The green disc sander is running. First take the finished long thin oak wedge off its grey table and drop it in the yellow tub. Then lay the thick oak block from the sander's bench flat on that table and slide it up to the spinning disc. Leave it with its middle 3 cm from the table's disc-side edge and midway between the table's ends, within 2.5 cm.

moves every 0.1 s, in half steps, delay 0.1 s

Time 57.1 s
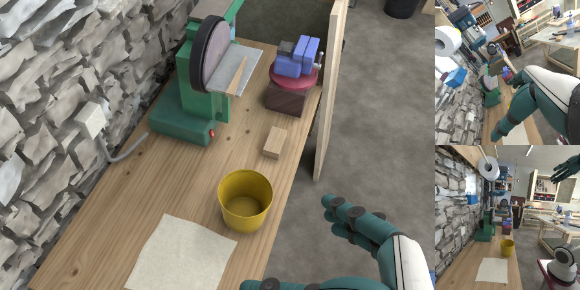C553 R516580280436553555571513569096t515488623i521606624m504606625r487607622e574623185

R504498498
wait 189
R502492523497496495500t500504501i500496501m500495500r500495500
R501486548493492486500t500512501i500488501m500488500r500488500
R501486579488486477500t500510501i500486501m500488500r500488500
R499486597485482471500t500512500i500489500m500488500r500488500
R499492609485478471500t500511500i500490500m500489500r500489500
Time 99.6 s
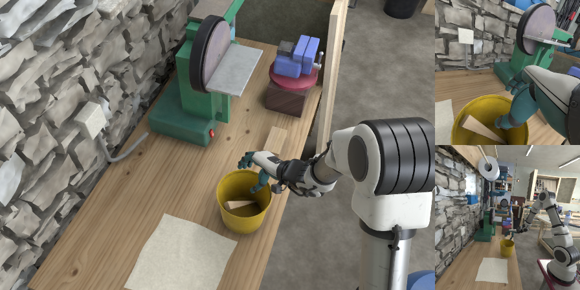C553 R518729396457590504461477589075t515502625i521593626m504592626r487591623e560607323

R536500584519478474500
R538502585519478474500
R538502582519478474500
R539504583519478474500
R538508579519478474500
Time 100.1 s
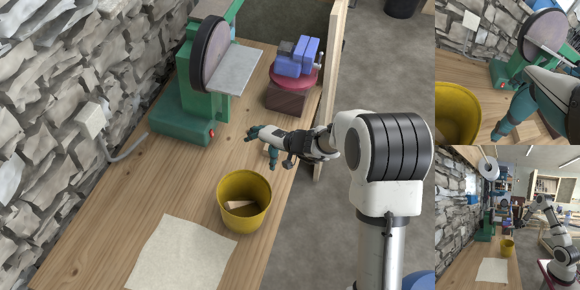C553 R529730418477597513438475575096t515488623i521606624m504606625r487607622e561614331

R536516578519478474500e505544546
R536528575519478474500
R534538571519478474500
R531554566519478474500
R529566562519478474500
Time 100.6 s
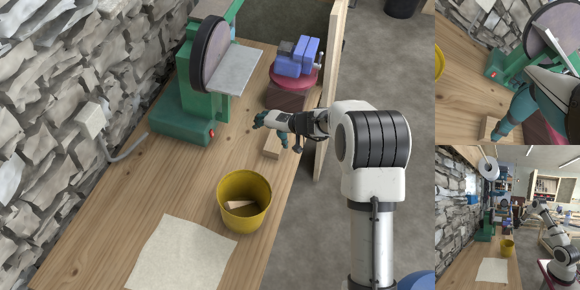C553 R539736439496596526420481556096t515488623i521606624m504606625r487607622e561625343

R527580557519478474500
R525582550519480477500
R520572541517484480500
R517552530513488485500
R507524514508492491500
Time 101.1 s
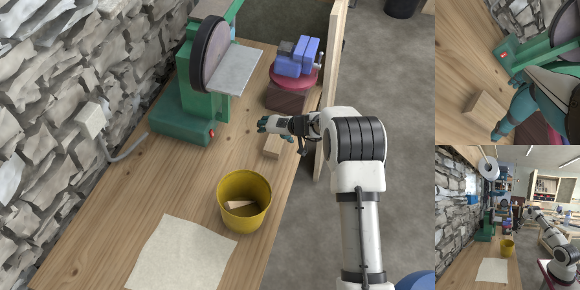C553 R546756454510591541408493538096t515488623i521606624m504606625r487607622e562644356

hold
R501494498
hold
hold
hold
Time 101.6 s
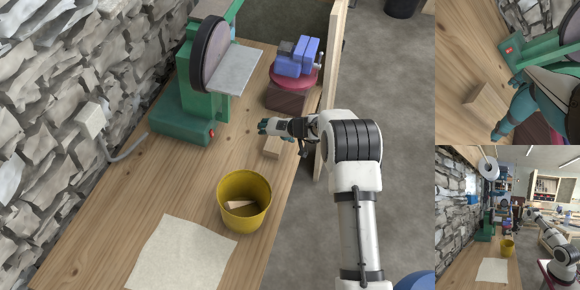C553 R547760456512589544406495535096t515488623i521606624m504606625r487607622e563647358

hold
hold
hold
hold
hold
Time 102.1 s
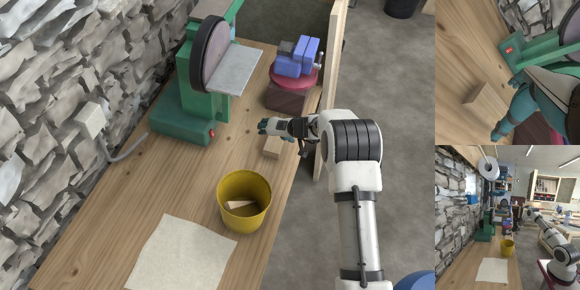C553 R547760456512589544406495535096t515488623i521606624m504606625r487607622e563647358

hold
hold
hold
hold
hold
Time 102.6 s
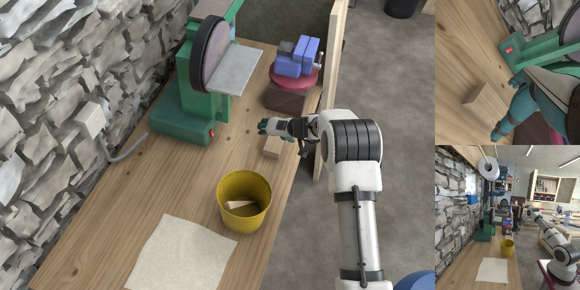C553 R547760456512589544406495535096t515488623i521606624m504606625r487607622e563647358

hold
hold
hold
hold
hold
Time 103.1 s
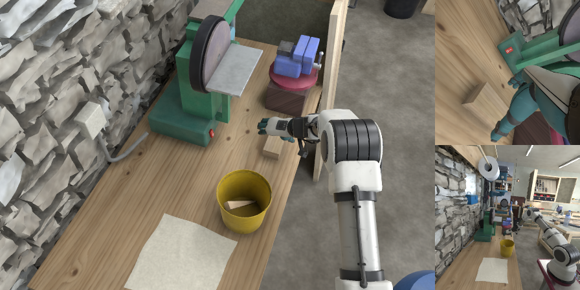C553 R547760456512589544406495535096t515488623i521606624m504606625r487607622e563647358

hold
hold
hold
hold
hold
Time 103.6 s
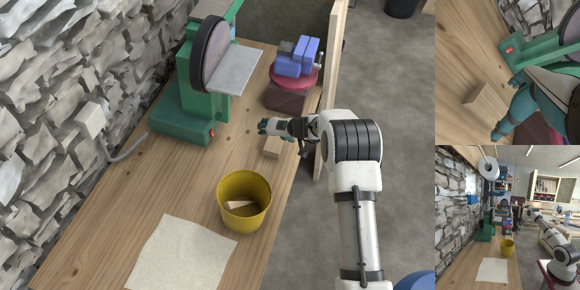C553 R547760456512589544406495535096t515488623i521606624m504606625r487607622e563647358

hold
hold
hold
hold
hold
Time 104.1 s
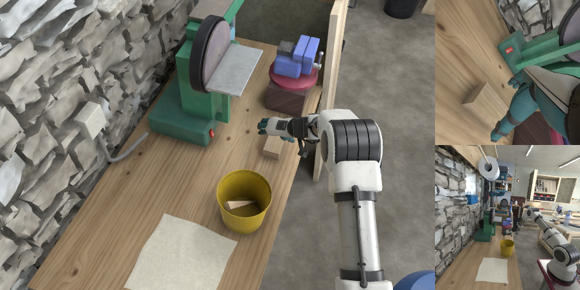C553 R547760456512589544406495535096t515488623i521606624m504606625r487607622e563647358

hold
hold
hold
hold
hold
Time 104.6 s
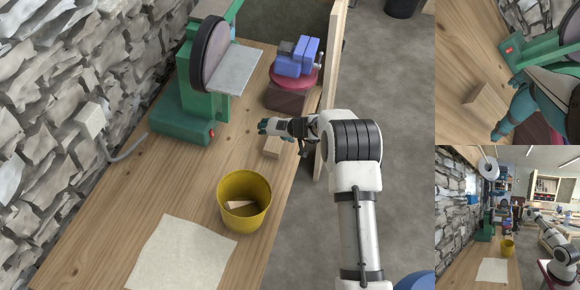C553 R547760456512589544406495535096t515488623i521606624m504606625r487607622e563647358

hold
hold
hold
hold
hold
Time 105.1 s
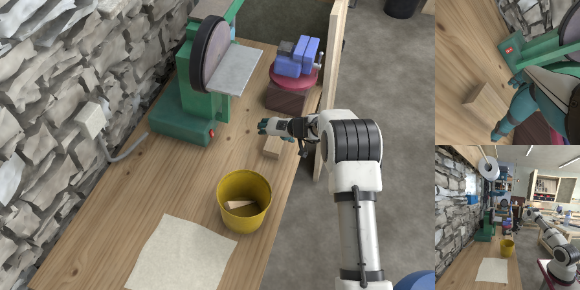C553 R547760456512589544406495535096t515488623i521606624m504606625r487607622e563647358

hold
hold
hold
hold
hold
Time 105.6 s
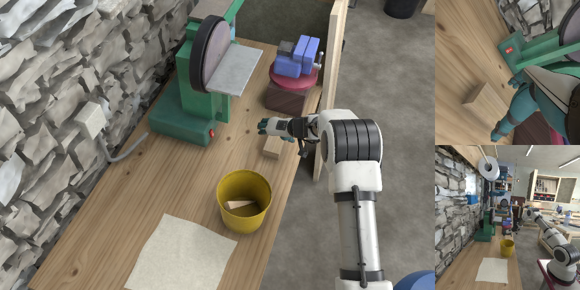C553 R547760456512589544406495535096t515488623i521606624m504606625r487607622e563647358

R500514506t500504501i500494501m500495500r500495500
R501534511
R501554511t500505501m500495500r500495500
R502554507t500506501i500497500m500499500
R502546501t500501500i500501500m500499500
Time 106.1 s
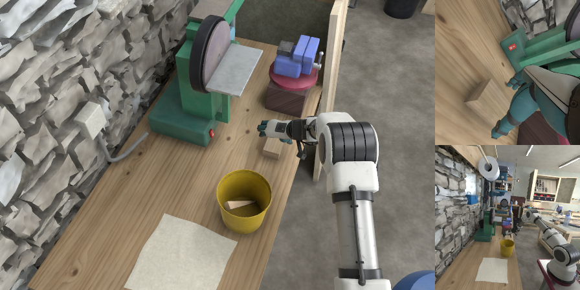C553 R547766458512589544406495535093t515492624i521600625m504601625r487602622e563653360

R501528498i500501500m500499500
R501512498
hold
hold
hold
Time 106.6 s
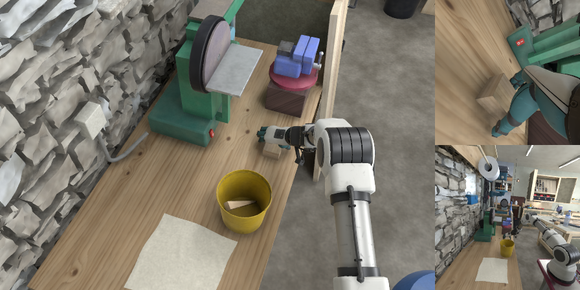C553 R547774459512589544406495535092t515494624i521600625m504600625r487601622e564659363

hold
hold
hold
hold
hold
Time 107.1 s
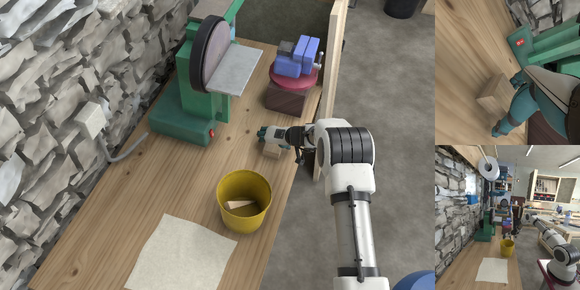C553 R547774459512589544406495535092t515494624i521600625m504600625r487601622e564659363

hold
hold
hold
hold
Rt500501500i500498500m500499500r500499500
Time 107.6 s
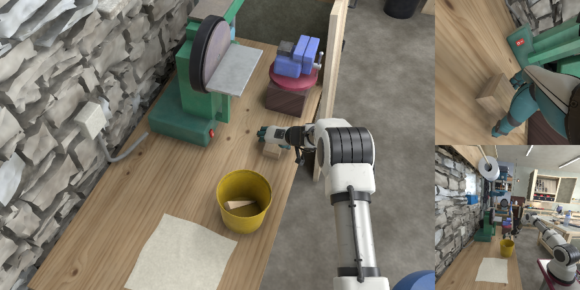C553 R547774459512589544406495535092t515494624i521600625m504600625r487601622e564659363

Rt500513500i500487500m500488500r500488500
hold
Rt500511500i500489500m500488500r500489500
Rt500511500i500488500m500488500r500488500
R500496497t500512500i500488500m500488500r500488500
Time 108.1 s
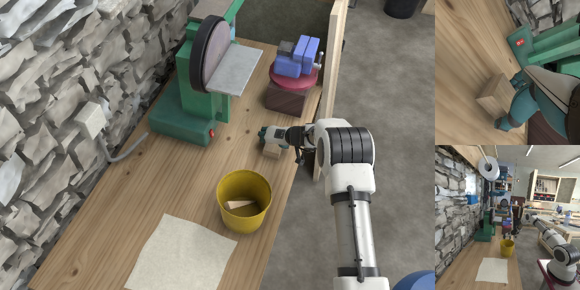C553 R547774459512589544406495535067t515506624i521587625m504588625r488589622e564659363

Rt500505500i500489500m500488500r500488500
Rt500506500i500498500m500501500r500499500
Rt501518498i500495499m500501499r500499499
Rt501530495i500491498m500499498r500498499
Ri500488498m500495498r500497499
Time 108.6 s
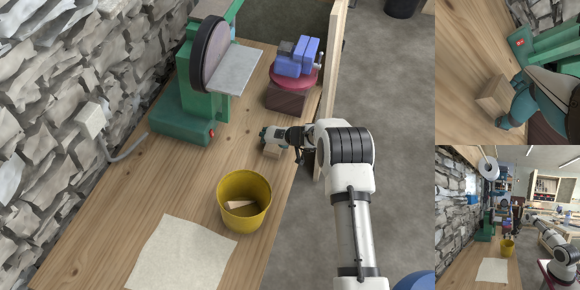C553 R547774459512589544406495535057t515509625i521580626m504581626r487580622e564659363

R500482494t501528495i500483497m500490498
R498464490
R498448487
R499446486i499484498m501492499
R501458490
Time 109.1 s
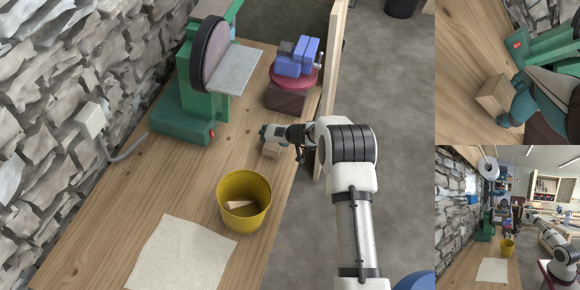C553 R547769457512589544406495535054t516511624i521580625m504581625r487581621e563654361

R500476494
hold
hold
hold
hold
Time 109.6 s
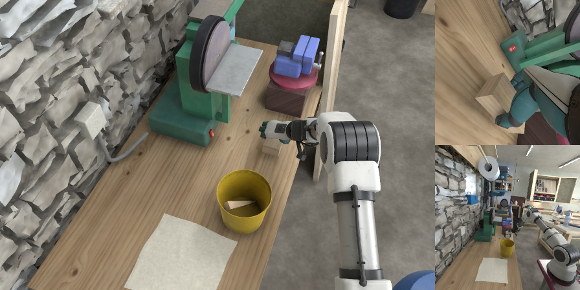C553 R547764456512589544406495535054t516511624i521581625m504581625r487581621e563650359

hold
Rt499528495r501496500
hold
hold
hold
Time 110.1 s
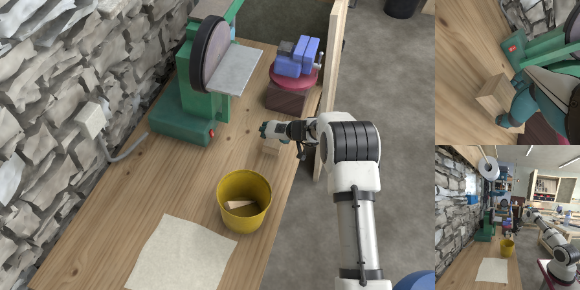C553 R547764456512589544406495535055t516511624i521581625m504581625r488581622e563650359

hold
hold
hold
hold
hold
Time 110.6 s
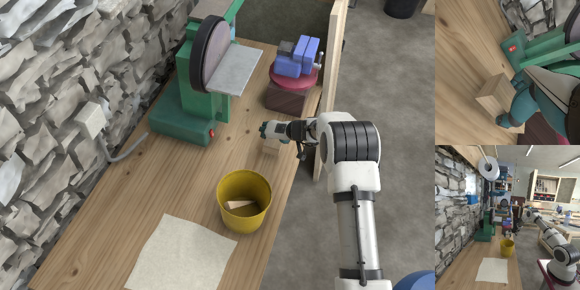C553 R547764456512589544406495535055t516511624i521581625m504581625r488581622e563650359

hold
hold
hold
hold
hold
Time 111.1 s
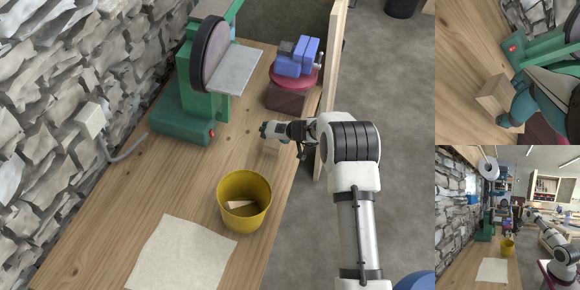C553 R547764456512589544406495535055t516511624i521581625m504581625r488581622e563650359

hold
hold
hold
hold
hold
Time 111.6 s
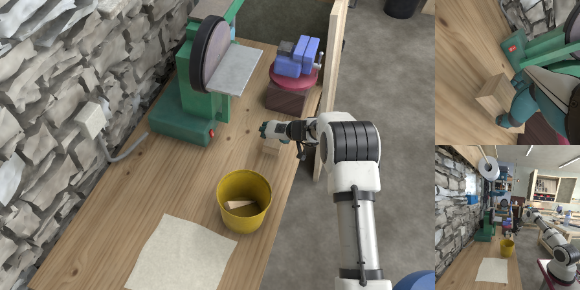C553 R547764456512589544406495535055t516511624i521581625m504581625r488581622e563650359

hold
hold
hold
hold
hold
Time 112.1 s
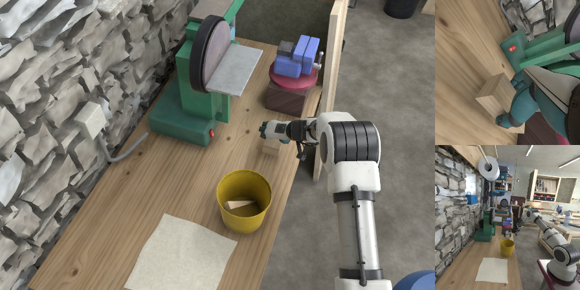C553 R547764456512589544406495535055t516511624i521581625m504581625r488581622e563650359

hold
hold
hold
hold
R500490497
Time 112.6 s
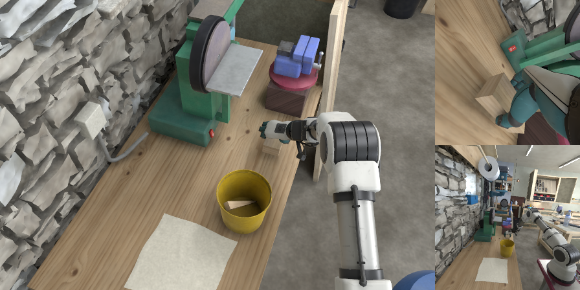C553 R547764456512589544406495535055t516511624i521581625m504581625r488581622e563650359

R501470498
R500444500
R499414502
R499392502
R500380503
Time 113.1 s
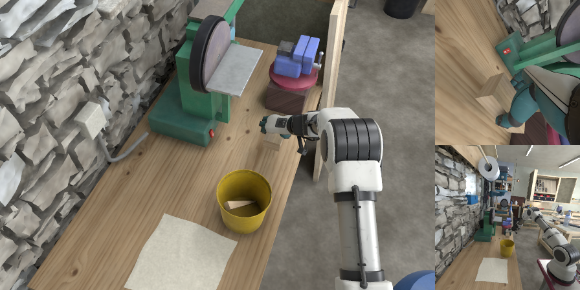C553 R546755457512589544406495535055t516511624i521581625m504581625r488581622e562644356

R499384502
R497384503
R500382503
R497380503500498500500
R499382504e477468472
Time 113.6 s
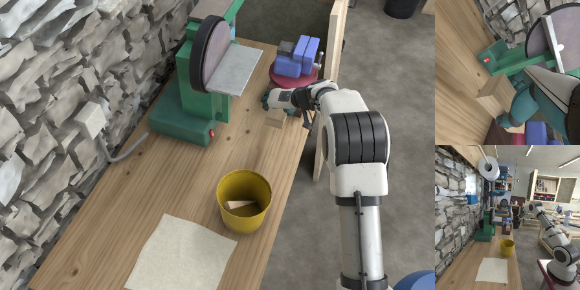C553 R546725458512589544406495535054t516511624i521581625m504581625r488581622e558630347

R500386503
R497384503
R495384503501500498500
R485388508
R459404517
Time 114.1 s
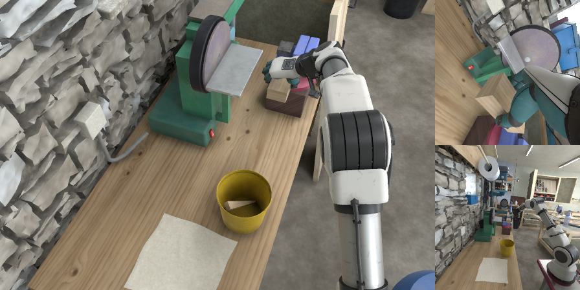C553 R545696460512589544406496534054t516511624i521581625m504581625r488581622e554622340

R431430528
R406466536
R402494538
R409514533500500500500
R428522526
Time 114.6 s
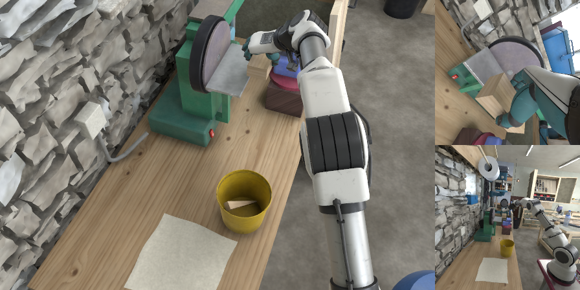C553 R527683468512589544406496534054t516511624i521581625m504581625r488581622e545627343

R457528516
R483528504
R498522499
R500512497
R503504497
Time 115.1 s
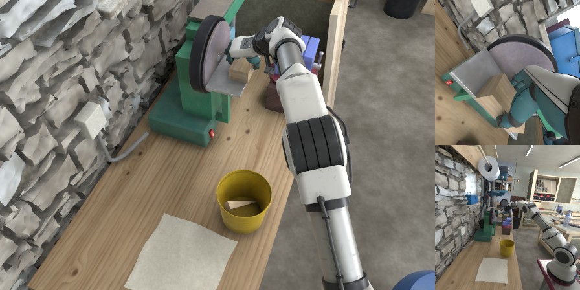C553 R517690472512589544406496534054t515511624i521581625m504581625r488581622e541634347

hold
hold
hold
hold
hold
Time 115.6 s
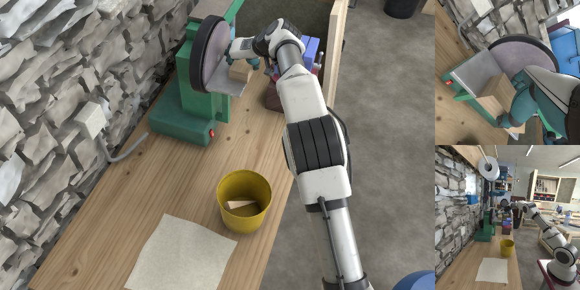C553 R517691472512589545406496534054t515511624i521581625m504581625r488581622e541634347

hold
hold
hold
hold
hold
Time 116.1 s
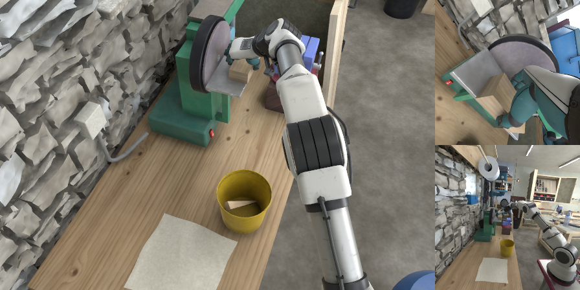C553 R517691472512589545406496534054t515511624i521581625m504581625r488581622e541634347

hold
hold
hold
hold
hold
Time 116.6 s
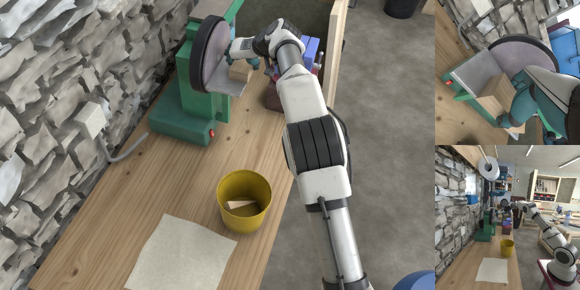C553 R517691472512589545406496534054t515511624i521581625m504581625r488581622e541634347

hold
hold
hold
hold
hold
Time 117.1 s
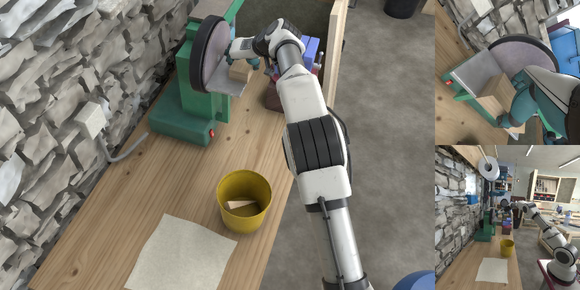C553 R517691472512589545406496534054t515511624i521581625m504581625r488581622e541634347

hold
hold
hold
hold
hold
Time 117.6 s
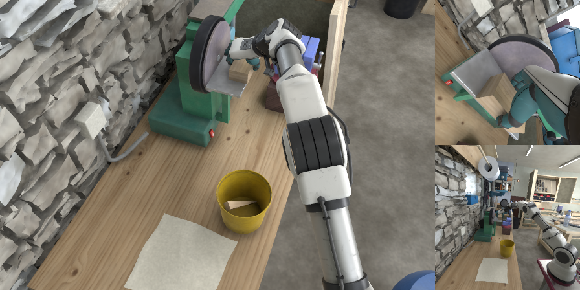C553 R517691472512589545406496534054t515511624i521581625m504581625r488581622e541634347

hold
hold
hold
hold
Rt500517498i501490499m500495499r500498500
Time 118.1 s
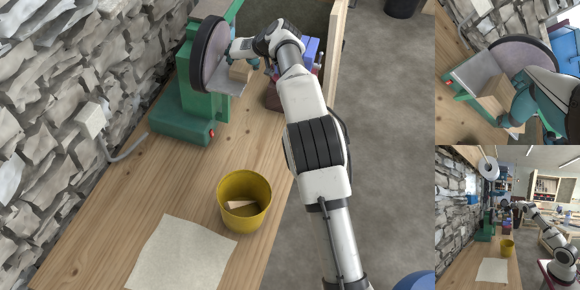C553 R517691472512589545406496534054t515511624i521581625m504581625r488581622e541634347

R503496497t500503500i500498500m500499500r500499500
R504480495498498506500t500498500i500502500m500502500r500502500e503506505
R510462495497496513500t500497500i499504500m500504500r500504500
R528446489496492523500t500493500i500508500m500508500r500508500
R550446482495490530500t500482499i500521499m500519500r500516500
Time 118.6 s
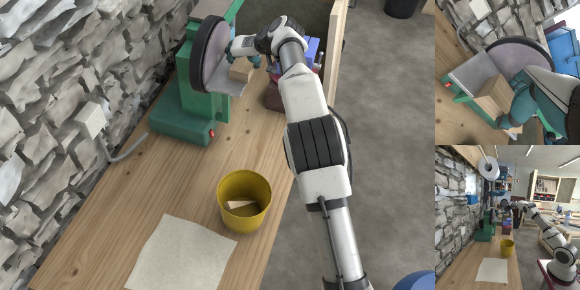C553 R517688472508590543406492533060t515509624i521583625m504583625r488583622e542634348

R577468474496492533500t500480498i500523498m500521500r500518500
R591494467494492532500i500513499
R596510464492490530500t500494499i500504499r500508500
R595518465494490529500i500499501m500501500r500504500
R577538471496494523500
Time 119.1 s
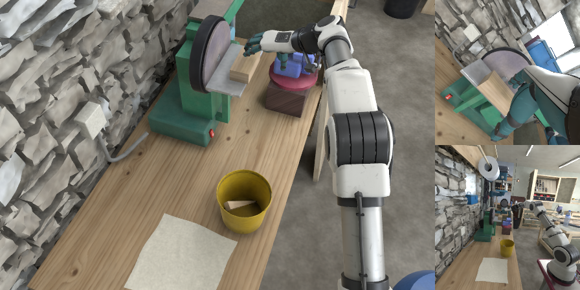C553 R534683465481590539409469526096t515487623i521606624m504606625r488604622e561630347

R551558478497496513500e535520514
R519566490496498507500e513528519
R494556500
R474532509
R462510510
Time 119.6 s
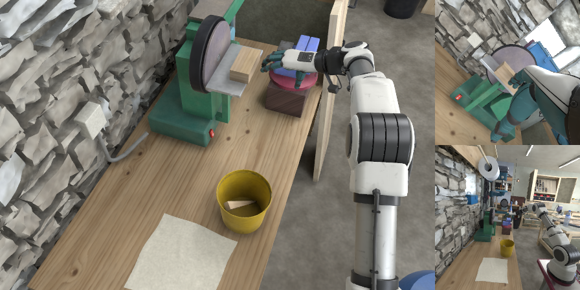C553 R544696462469588536412459524096t515487623i521606624m504606625r488607622e569634349

R461496512
R464494511
R467496511
R464496511
R464496511
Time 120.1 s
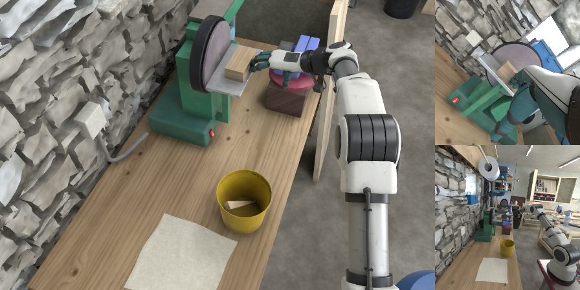C553 R535698465469588536412459525096t515487623i521606624m504606626r488607622e565637352

R467496511
R472496508
R482496503
R492496501
R498496499
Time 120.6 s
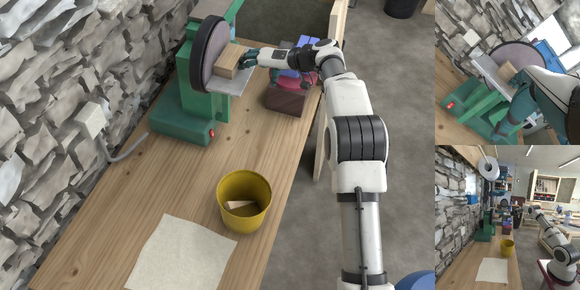C553 R527698468469588536412459525096t515487623i521606624m504606626r488607622e562640354

hold
Rm500501499
hold
Rm500501500
hold
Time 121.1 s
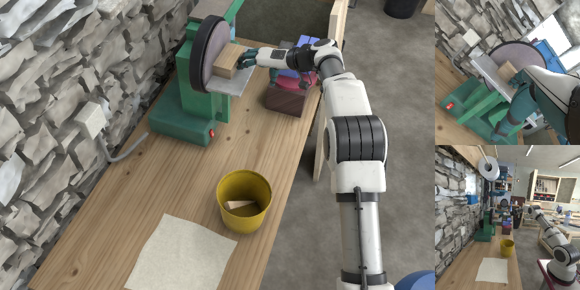C553 R526698469469588536412459525096t515487623i521606624m504606625r488607622e562640354

hold
R500496497
hold
hold
hold
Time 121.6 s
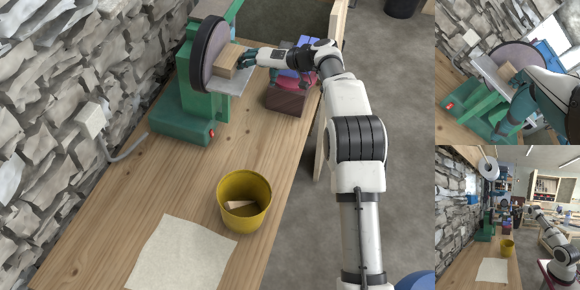C553 R526698469469588536412459525096t515487623i521606624m504606625r488607622e562640354

hold
hold
hold
hold
hold
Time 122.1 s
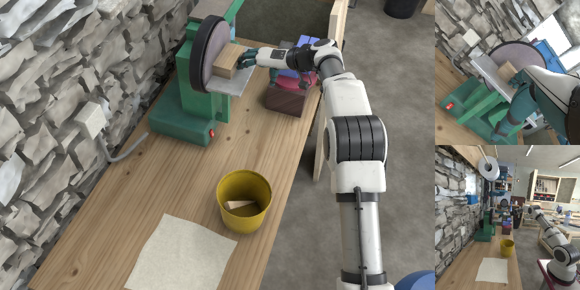C553 R526698469469588536412459525096t515487623i521606624m504606625r488607622e562640354

hold
hold
hold
Rm500501500
hold
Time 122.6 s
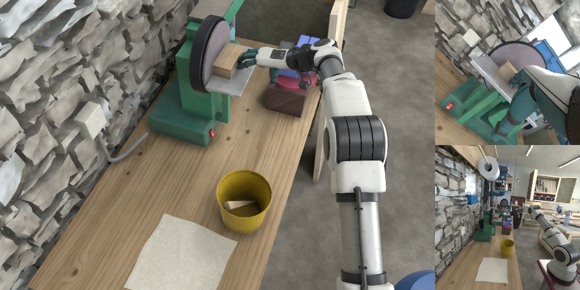C553 R526698469469588536412459525096t515487623i521606624m504606625r488607622e562640354

hold
hold
hold
hold
Rm500501499
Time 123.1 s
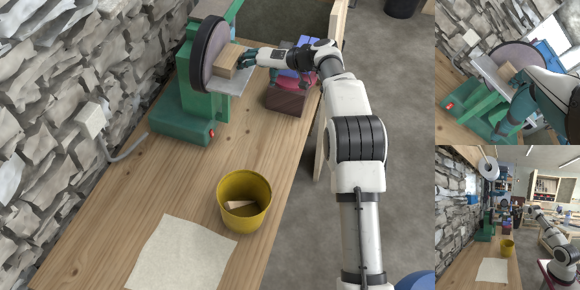C553 R526698469469588536412459525096t515487623i521606624m504606625r488607622e562640354

hold
hold
Rm500501500
hold
hold
